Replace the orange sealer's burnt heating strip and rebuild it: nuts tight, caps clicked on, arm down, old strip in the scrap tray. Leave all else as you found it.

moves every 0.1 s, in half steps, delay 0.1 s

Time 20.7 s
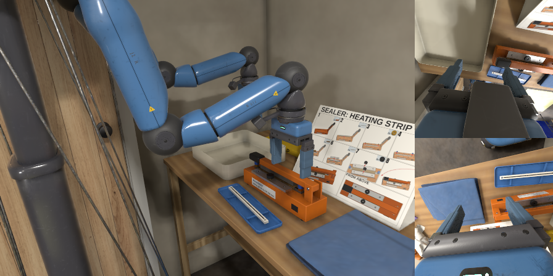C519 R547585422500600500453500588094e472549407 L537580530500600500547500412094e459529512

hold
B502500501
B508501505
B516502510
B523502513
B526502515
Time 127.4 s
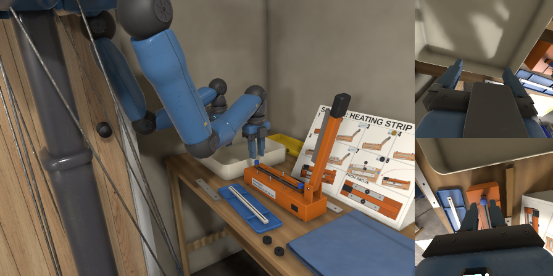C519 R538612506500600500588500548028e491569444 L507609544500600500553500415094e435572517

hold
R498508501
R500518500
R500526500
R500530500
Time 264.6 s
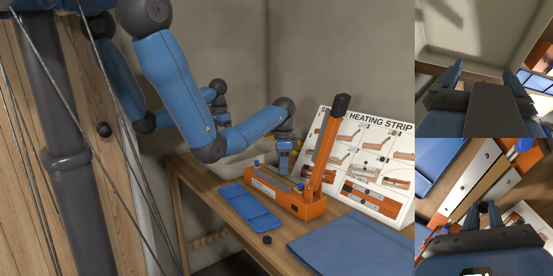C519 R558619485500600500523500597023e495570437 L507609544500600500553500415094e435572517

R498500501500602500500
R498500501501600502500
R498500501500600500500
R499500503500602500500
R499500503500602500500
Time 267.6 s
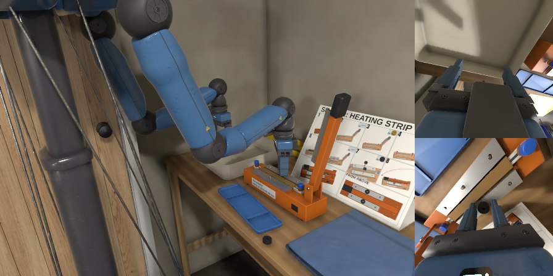C519 R558620485500600500499500600034e495570437 L507609544500600500553500415094e435572517

R500498500500400500500
R500498500500400500500
R500500500500398500500
R500500500500398500500
R500500500500400500500
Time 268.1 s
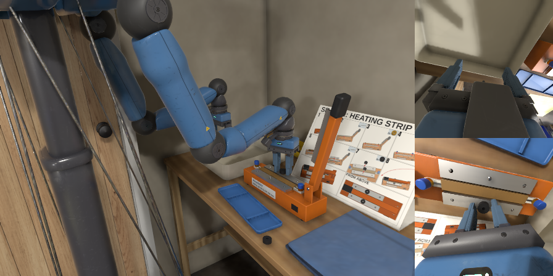C519 R558620485500600500417500556034e495570437 L507609544500600500553500415094e435572517

R500498500500400500500
R498498501500400500500
R498500501499398498500
R500500500499398498500
R500500500500400500500
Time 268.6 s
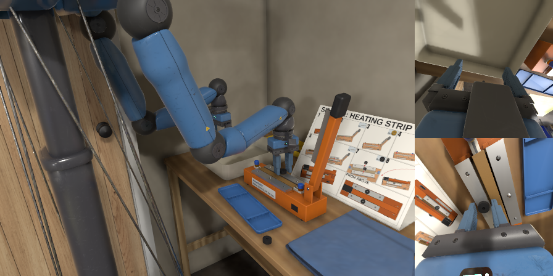C519 R558620485500600500406500465034e495570437 L507609544500600500553500415094e435572517

R500498500500400500500
R500498500500398500500
R500500500500398500500
R500500500500400500500
R499500498500400500500
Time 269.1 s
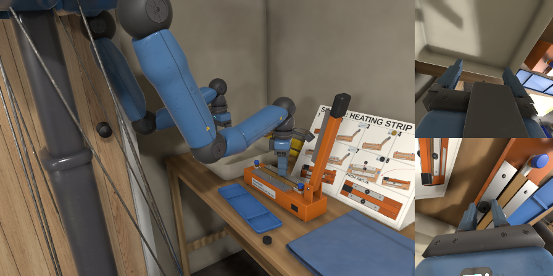C519 R558620485500600500475500403034e495570437 L507609544500600500553500415094e435572517

R499500498500410500500
R500500500500430500500
R500498500500456500500
R500498500500482500500
hold
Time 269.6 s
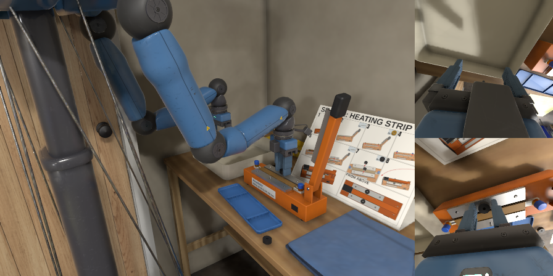C519 R558619485500600500538500408034e495570437 L507609544500600500553500415094e435572517

hold
R498500501500500500481
hold
hold
hold
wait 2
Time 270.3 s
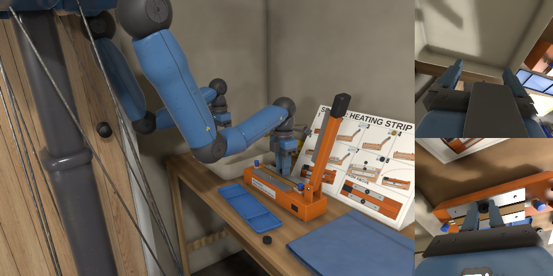C519 R558619485500600500538500408024e495570437 L507609543500600500553500415094e435572517

R498500501500512500500
R498500501502532499500
R499500503500558500500
R499500503500582500500
R499500503500596500500
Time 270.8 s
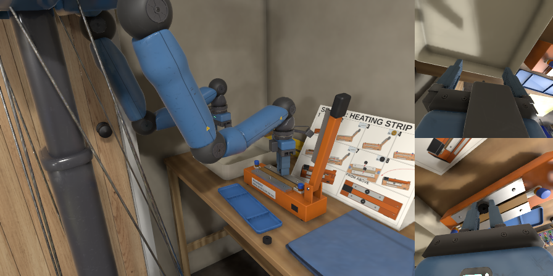C519 R558620485500600500507500400024e495570437 L507609544500600500553500415094e435572517

R500500500500602500500
R500500500500604500500
R498500501500602500500
R499500503500602500500
R499500503500602500500
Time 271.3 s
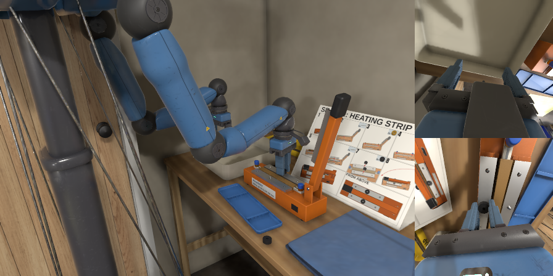C519 R558620485500600500422500437024e495570437 L507609544500600500553500415094e435572517

R498500501500600500500
R498500501500600500500
R498500501500602500500
R498500501500602500500
R498500501500602500500
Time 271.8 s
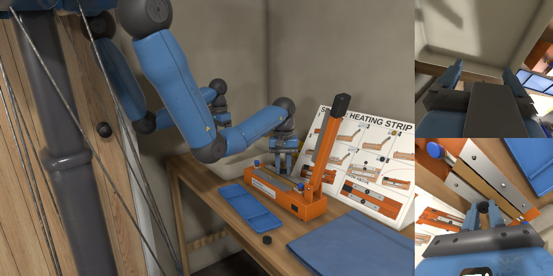C519 R558620485500600500404500528024e495570437 L507609544500600500553500415094e435572517

R498500501500602500500
R498500501500602500500
R498500501500602500500
R498500501500600500500
R498500501500600500500
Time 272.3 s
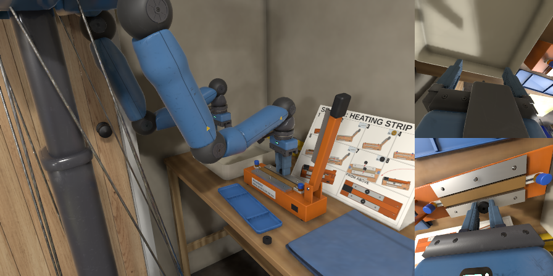C519 R558620485500600500468500595024e495570437 L507609544500600500553500415094e435572517

R498500501500602500500
R498500501500602500500
R498500501500602500500
R501500502500602500500
R500500500500592500500
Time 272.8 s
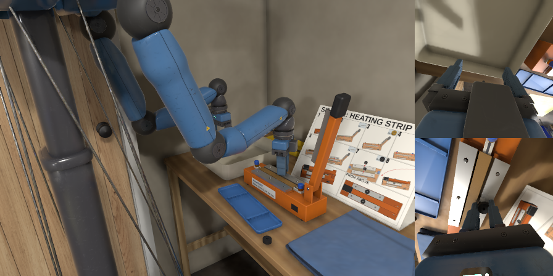C519 R558620485500600500559500581023e495570437 L507609544500600500553500415094e435572517

R500500500500572500500
R500500500500548500500
R500500500500524500500
hold
hold
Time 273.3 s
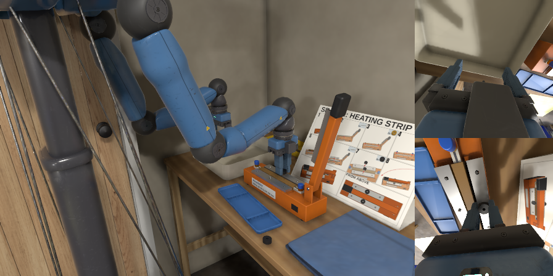C519 R558620485500600500588500548023e495570437 L507609544500600500553500415094e435572517

R500500500500518500500
R500500500500532500500
R500500500500536500500
R499500498500532500500
R499500498500522500500
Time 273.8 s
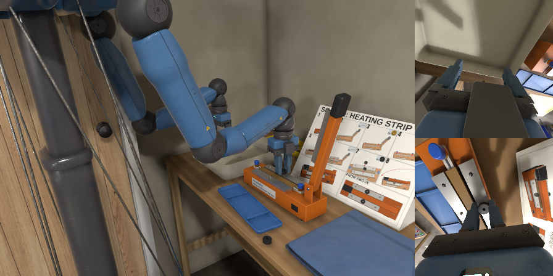C519 R558620485500600500595500530025e495570437 L507609544500600500553500415094e435572517

hold
hold
R500500500500502500515
R500500500500502500509
hold
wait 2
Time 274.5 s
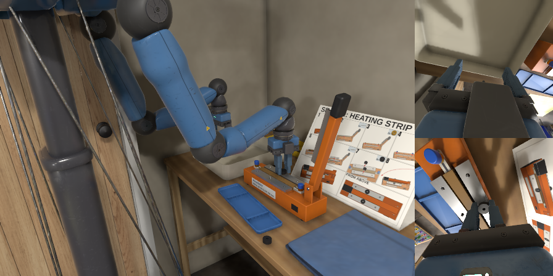C519 R558620485500600500597500524027e495570437 L507609544500600500553500415094e435572517

hold
R500496500
R500490500
R500484500
R497482497
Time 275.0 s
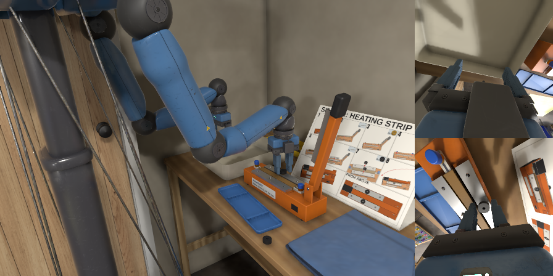C519 R558618485500600500597500523034e495570437 L507609544500600500553500415094e435572517

R496482491500498500500
R489480472500490500500
R479478450500484500500
R470486426500476500500
R463494409500470500500
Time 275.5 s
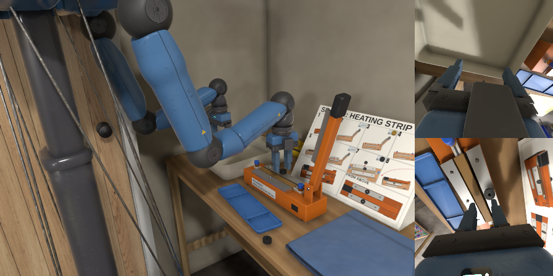C519 R555613477500600500595500532034e492571433 L507609544500600500553500415094e435572517

R460498402498468501500
R462500403498466501500
R465506410498460501500
R467514419498452501500
R470524428498446501500
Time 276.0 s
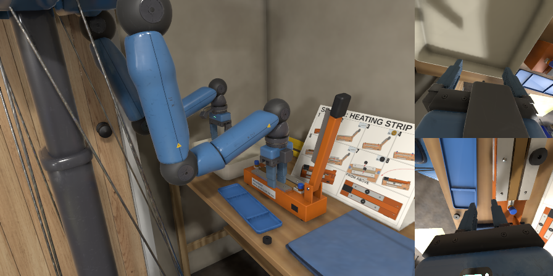C519 R545613452500600500578500562034e477576420 L507609544500600500553500415094e435572517

R473530433500440500500
R474532437500438500500
R476532436497438499500
R476532436497438499500
R475532439500438500500
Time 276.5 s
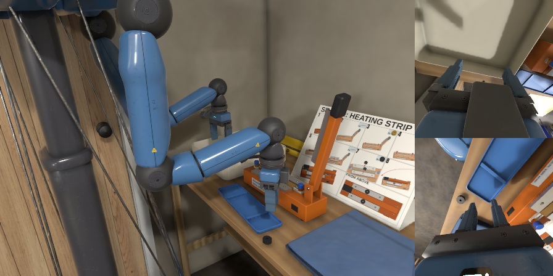C519 R538622434500600500532500595034e462576415 L507609544500600500553500415094e435572517

R476530441500440500500
R477528444498444501500
R483520457497458499500
R489512474499472498500
R495506487500486500500
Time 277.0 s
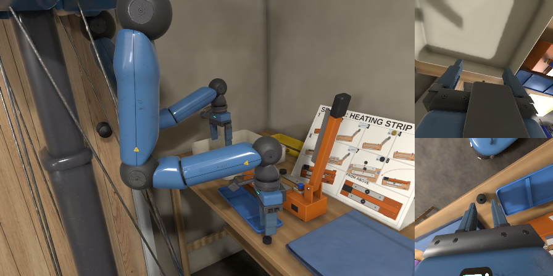C519 R532629420500600500484500599034e453574416 L507609544500600500553500415094e435572517

hold
hold
hold
R500510500
R499522503
R499530503
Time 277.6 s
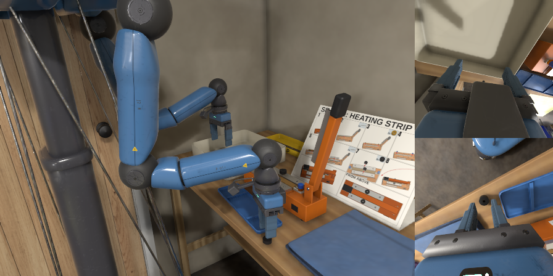C519 R532630419500600500481500598034e452574416 L507609544500600500553500415094e435572517

R500534500
R500528500
R500516500
R500506500
hold
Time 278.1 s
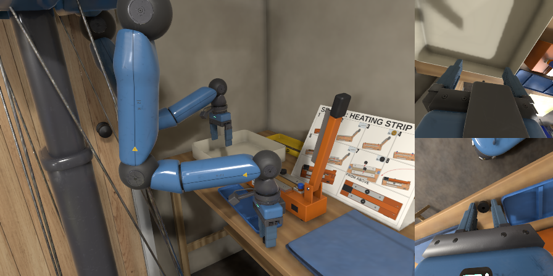C519 R532638419500600500481500598034e452574416 L507609544500600500553500415094e435572517

hold
R500500500498500501481
hold
R500500500500500500500
hold
hold
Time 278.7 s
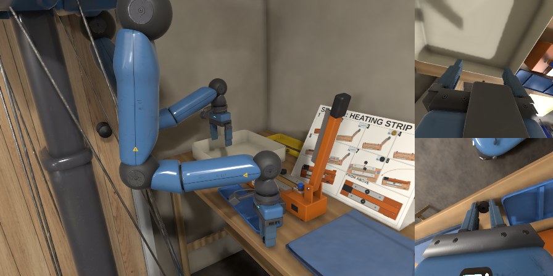C519 R532638419500600499481500598025e452574416 L507609544500600500553500415094e435572517

hold
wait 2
R498494501
R498486501
R500482500
R501480502500498500500
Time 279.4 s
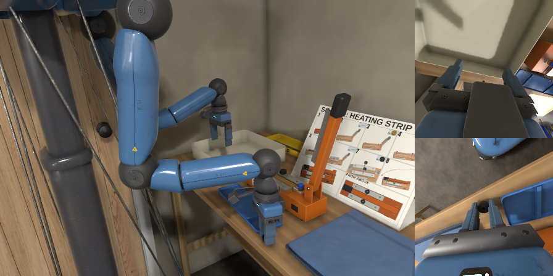C519 R531636419500600500481500598024e452574416 L507609544500600500553500415094e435572517

R503470512500488500500
R507462523500476500500
R510464539500460500500
R513468553501446502500
R514470559501440502500
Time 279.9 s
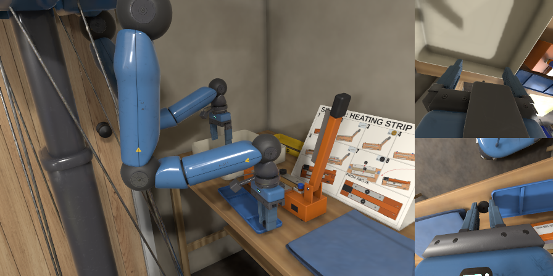C519 R533628426500600499458501591024e453575415 L507609544500600500553500415094e435572517

R514472561500440500500
R514474561502438499500
R515472559503438501500
R514472559500438500500
R514472561500438500500
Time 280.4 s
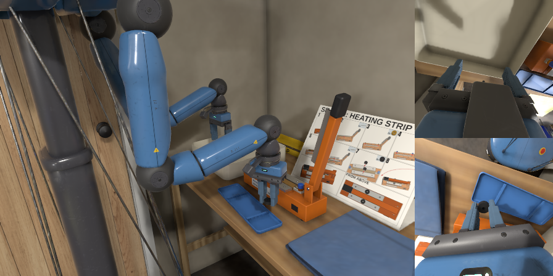C519 R537620442500600499415500552024e463576414 L507609544500600500553500415094e435572517

R514472561501438502500
R515472563501442502500
R517476569502448499500
R519480577502456499500
R520486585500468500500
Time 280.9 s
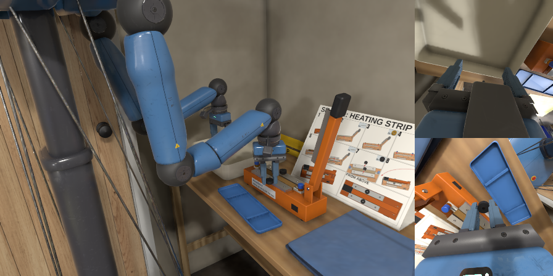C519 R541613460500600500400500500024e474576420 L507609544500600500553500415094e435572517

R520490587500480500500
R517494567502488499500
R511498543502492499500
R504498520
hold
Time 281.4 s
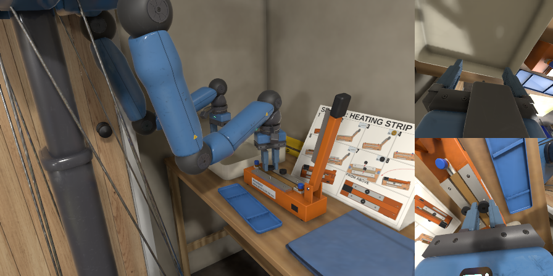C519 R546611478500600499401500484024e485574429 L507609544500600500553500415094e435572517

hold
hold
hold
R500506500
R500514500
